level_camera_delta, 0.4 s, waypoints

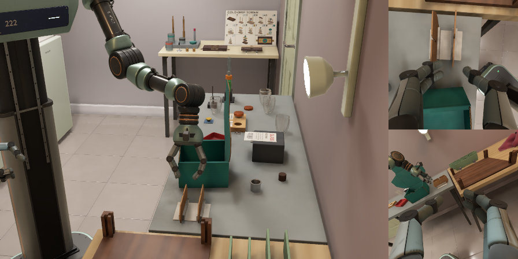R -494 545 1031, 94 25 -23, -31 35 -88, 37, tips 0 -28 145, 12 27 146, -12 27 146. L -30 631 1127, -5 93 -37, -99 0 12, 36, tips 0 27 145, 12 -26 147, -12 -26 147. Base. Camera 1521, 0 40 92, 100 1 0

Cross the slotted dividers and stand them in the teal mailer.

R500500500500500500501t500500500i500500500m500500500 L498537483500500500485t500492500i500508500m500508500 B500500500
